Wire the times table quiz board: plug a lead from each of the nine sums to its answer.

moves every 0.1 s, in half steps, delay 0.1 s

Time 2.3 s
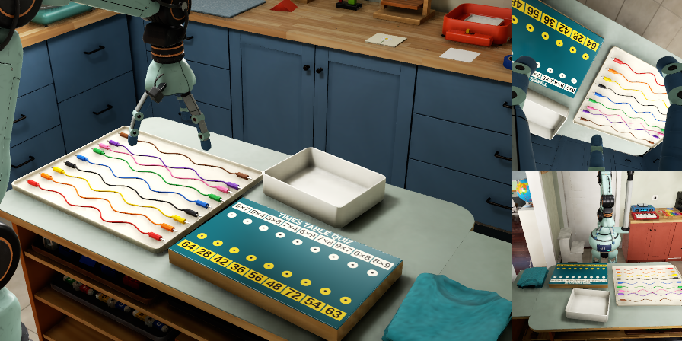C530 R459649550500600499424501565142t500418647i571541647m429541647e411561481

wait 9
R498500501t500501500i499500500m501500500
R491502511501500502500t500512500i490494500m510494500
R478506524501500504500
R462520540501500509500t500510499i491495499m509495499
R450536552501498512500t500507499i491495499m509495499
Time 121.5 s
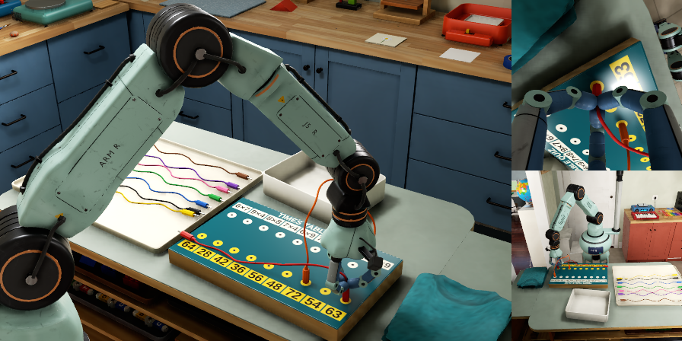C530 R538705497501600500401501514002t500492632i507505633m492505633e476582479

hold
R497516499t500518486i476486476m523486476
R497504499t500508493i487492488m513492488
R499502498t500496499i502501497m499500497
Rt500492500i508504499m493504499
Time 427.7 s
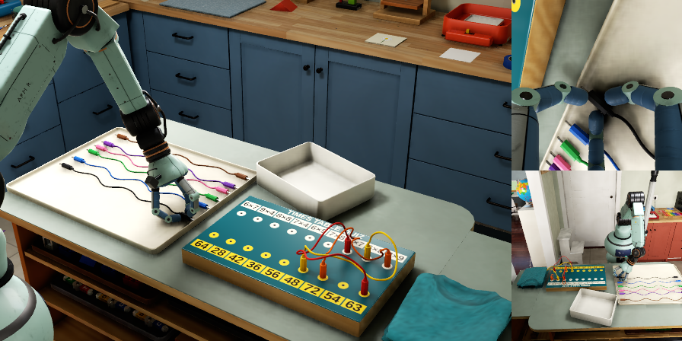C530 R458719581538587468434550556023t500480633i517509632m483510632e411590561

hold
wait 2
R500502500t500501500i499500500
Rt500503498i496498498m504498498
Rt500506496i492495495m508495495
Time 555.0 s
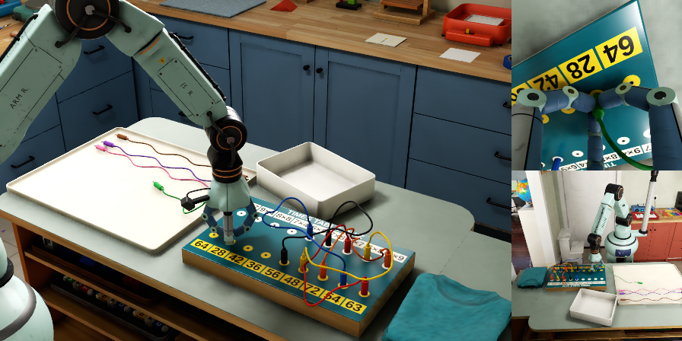C530 R484710545500600500501500600009t500489628i512504630m487505629e429580529

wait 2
R500500500t500507496i488494491m512494492
R500502500t500501500i499500500m501500500
Rt500498500i502501500m498501500
Rt500495500i504502500m496502500
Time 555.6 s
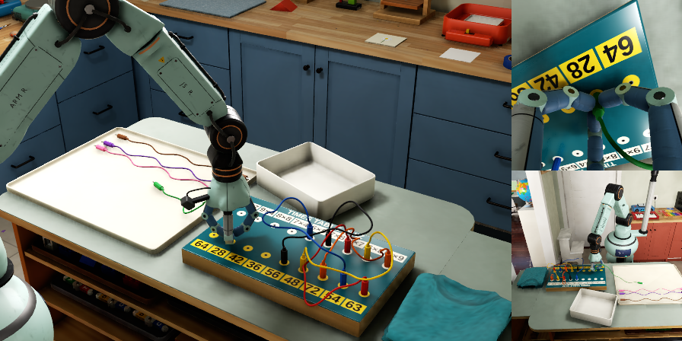C530 R484710545500600500501500600009t500489629i512504631m487505630e429580529

Rt500488503i509506501m491506501
Rt500488503i509507501m491507502
Ri506506501m495505502
Ri502503501
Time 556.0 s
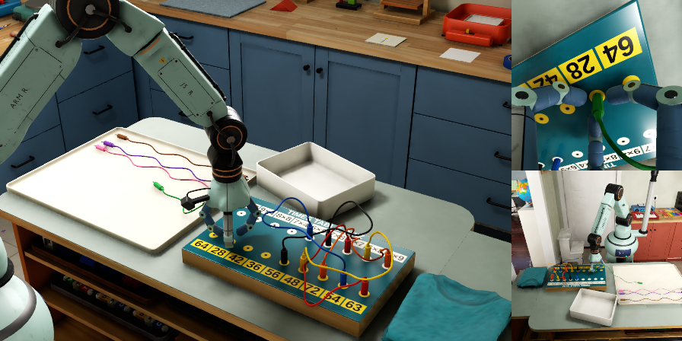C530 R484710545500600500501500600030t500477631i521510632m479510631e429580529

Rt500499501m500501501
R500498500
R500488500
R500472500
R500452500
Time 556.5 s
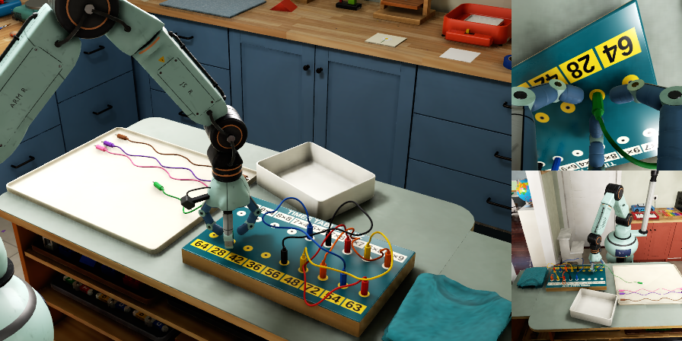C530 R484709545500600500501500600033t500475632i522512632m478512632e428580529

R500434500500502500500
R496420505503506501500
R491418512503510501500
R481432528503526505500
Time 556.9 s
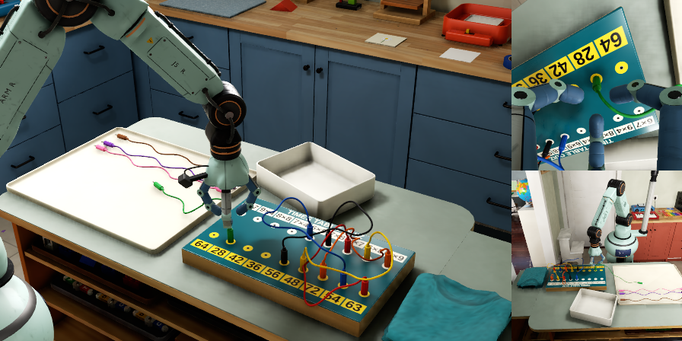C530 R484695546500600501503499600033t500475632i522512632m478512632e421573526

R471452547505544509500
R461480567508562511500
R449502582510578518500t500505500i496498500m504498500
R441518589509586520500
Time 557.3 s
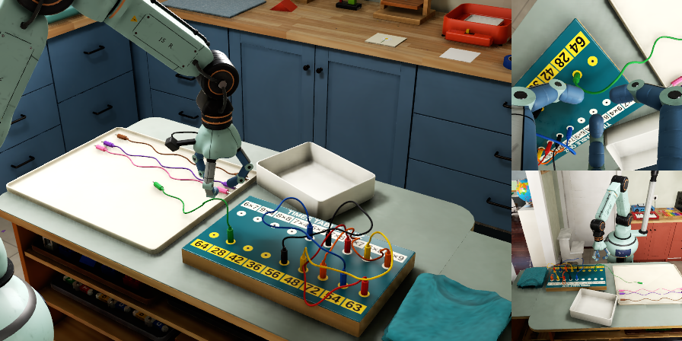C530 R477684556496600505535497594033t500475632i522512632m478512632e414569526

R441528593508590523500t500501500i499500500m500501500
R441530593505590527500t500504498i494497497m506497497
R441532593505590529500t500499500i499500500m501500500
R440532594501590531500t500504498i493496497m507496497
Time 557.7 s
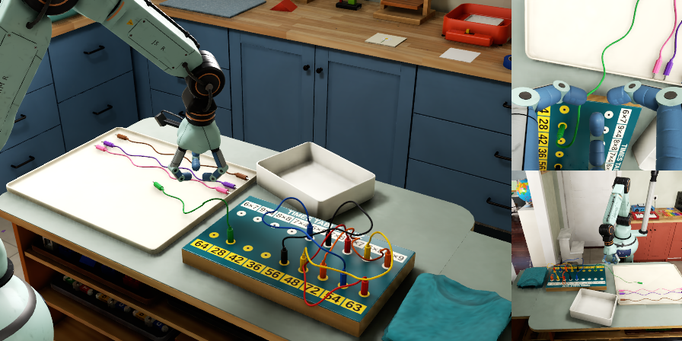C530 R464689576486598515585504552026t500479632i518510632m481511632e414571532

R443532592499588532500t500498501i501501501m499501501
R442534595497588536500t500503499i496497498m504497498
R442534591496584539500t500499501i503502502m497501502
R445536587494580540500t500499501
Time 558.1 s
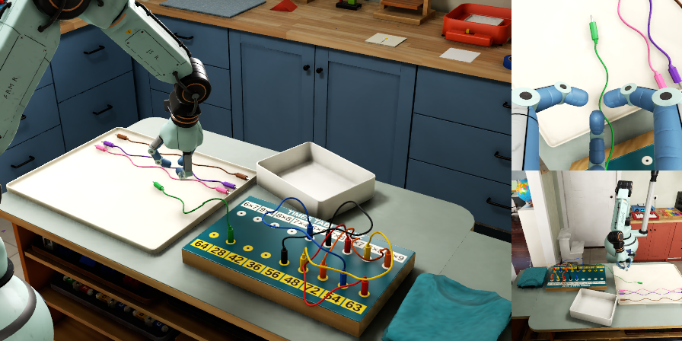C530 R451696597477594526596527488020t500481632i515509631m485509631e415576540

R450538580494572535500
R460544565494558531500
R473550547496542522500
R487552526498524513500
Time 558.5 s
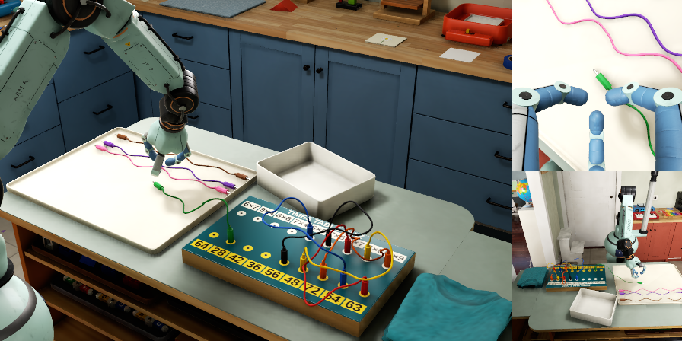C530 R439704614469588535566546441023t500480632i517510632m483510632e417583549

R494548510498510505500
R497536504
R500524500
R500512500
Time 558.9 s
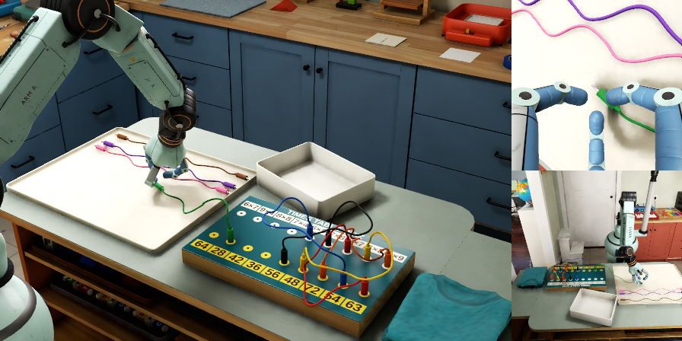C530 R437714618468587537556549433024t500480632i517510632m483510632e420590555

hold
R500500500
hold
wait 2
R499502498503504501500
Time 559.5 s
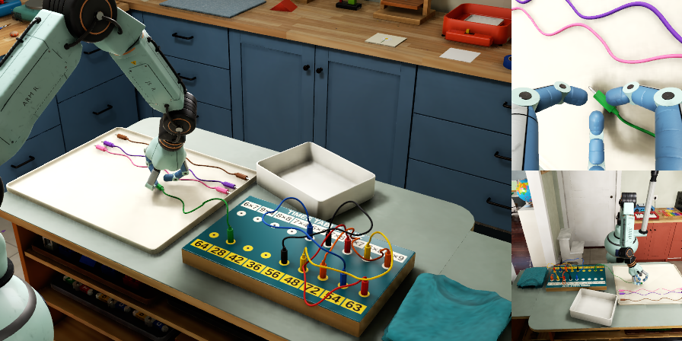C530 R437715618468587537556549434024t500480632i517510632m483510632e420591555

R499504494503512501500
R500506491500512500500
R502508495500506500500
R499510498
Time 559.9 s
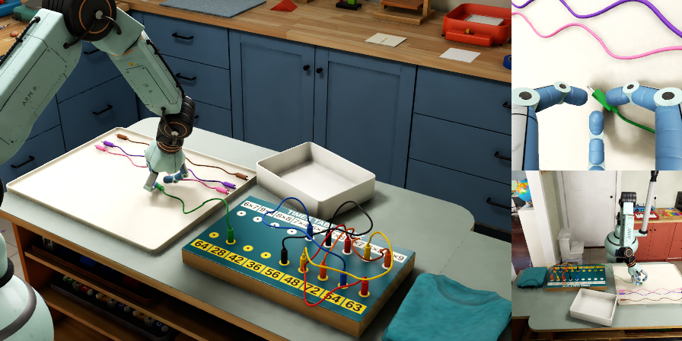C530 R437716617470586540552550431024t500480632i517510632m483510632e420590554

R500512500
R500510500
R500508500
R500506500
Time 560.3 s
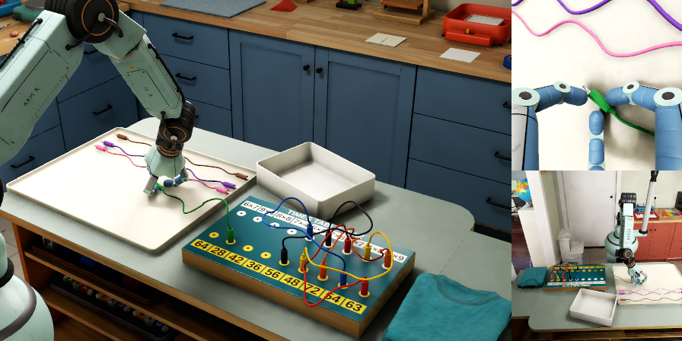C530 R437718617470586541551550431024t500480632i517510632m483510632e421591555

R500506500
R500506500
R500506500
R500500500
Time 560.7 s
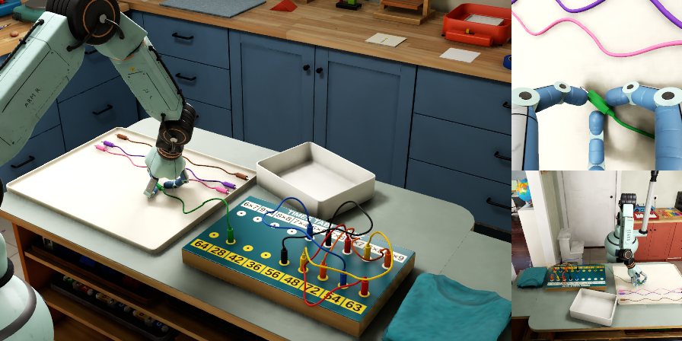C530 R437719617470586541552550431023t500480632i517510632m483509632e422592555

Rm500501501
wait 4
Rt500501500i499499500m502500500
R500502500t500504498i495497497m505497497
Rt500508496i491495494m510495494
Rt500511494i487493491m513493491
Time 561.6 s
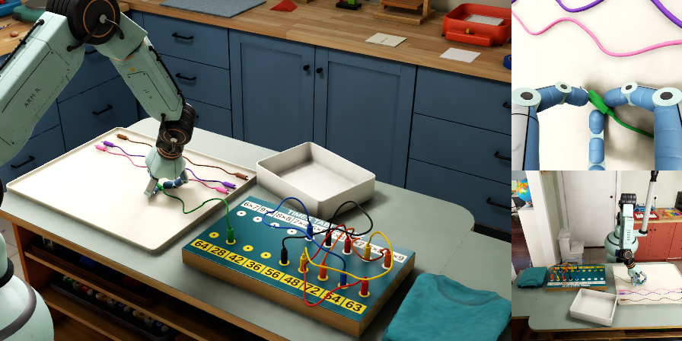C530 R437720616470586540551550431018t500482632i514508631m486508631e422592555

Ri489494493m511494493
Rt500505498i488495493m512495493
Rt500502501m512495492
Rt500500502i487496492m513496491
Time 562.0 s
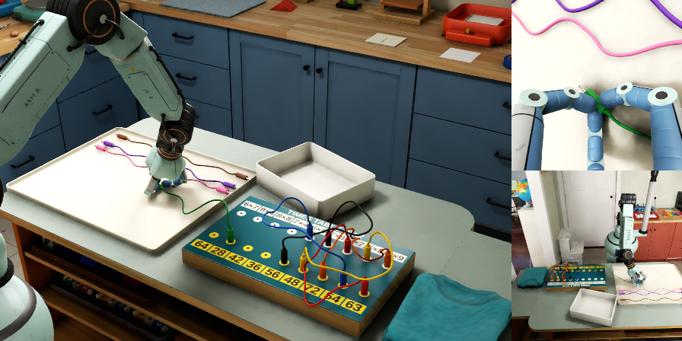C530 R437719616470586541551550431008t500491626i513505630m487505631e422592555

R500498500i487497491
R500492500t500499503
R500486500i487498491m513497491
R500484500t500499502i488498491m512498491
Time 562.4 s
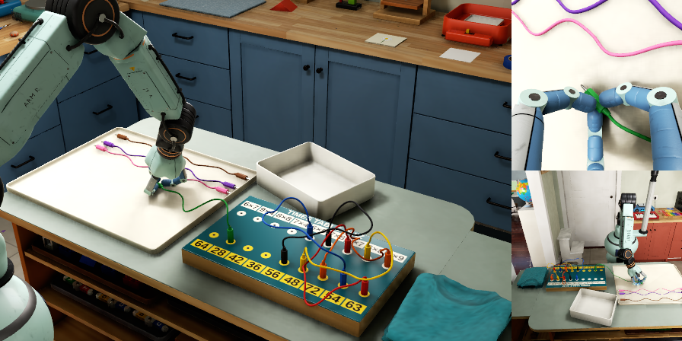C530 R437718617470586541551550431009t500490628i513505631m487505631e421592555

R498484501t500499502i489499493m511499493
R498484501t500498501i490500493m510500493
Rt500498501i491501494m509500494
Rt500498501i491501495
